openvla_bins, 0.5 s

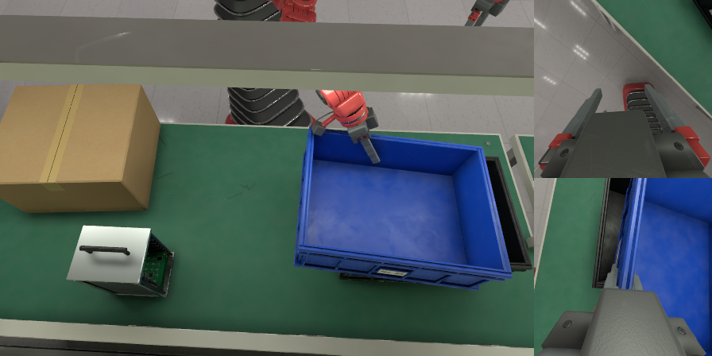R 265 -58 825, 53 56 64, -5 77 -63, 16. L 590 -417 990, 1 45 89, -74 60 -30, 80. Camera 1843, -1 -45 -89

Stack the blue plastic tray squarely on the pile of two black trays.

199 108 139 132 126 126 0 128 128 128 128 128 128 255
